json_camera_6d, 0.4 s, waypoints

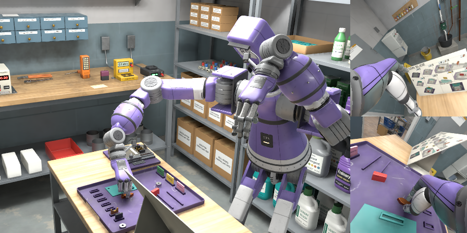R -188 298 1499, -4 94 34, 41 32 -85, 2, tips 15 34 124, 16 58 126, 7 44 67, -10 41 59. L 191 25 1043, -4 93 35, 57 -27 78, 96, tips 15 12 123, 21 -106 124, 4 -106 125, -13 -107 122. Base. Camera 834, 4 -94 -35
{"right": {"position": [-0.188, 0.298, 1.499], "rotation": [0.910, -0.107, 0.400, 0.412, 0.324, -0.852], "gripper": 0.002, "thumb": [0.015, 0.034, 0.124], "index": [0.016, 0.058, 0.126], "middle": [0.007, 0.044, 0.067], "ring": [-0.010, 0.041, 0.059]}, "left": {"position": [0.191, 0.025, 1.043], "rotation": [-0.821, -0.234, 0.520, 0.569, -0.267, 0.778], "gripper": 0.096, "thumb": [0.015, 0.012, 0.123], "index": [0.021, -0.106, 0.124], "middle": [0.004, -0.106, 0.125], "ring": [-0.013, -0.107, 0.122]}, "base": [0.000, 0.000, 0.000]}

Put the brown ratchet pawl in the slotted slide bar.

{"right": {"position": [-0.197, 0.235, 1.528], "rotation": [0.903, -0.111, 0.416, 0.428, 0.322, -0.844], "gripper": 0.000, "thumb": [0.016, 0.045, 0.121], "index": [0.018, 0.046, 0.122], "middle": [0.007, 0.044, 0.063], "ring": [-0.010, 0.042, 0.056]}, "left": {"position": [0.191, 0.024, 1.043], "rotation": [-0.821, -0.234, 0.520, 0.569, -0.267, 0.778], "gripper": 0.096, "thumb": [0.015, 0.012, 0.123], "index": [0.021, -0.106, 0.124], "middle": [0.004, -0.106, 0.125], "ring": [-0.013, -0.107, 0.122]}, "base": [0.000, 0.000, 0.000]}
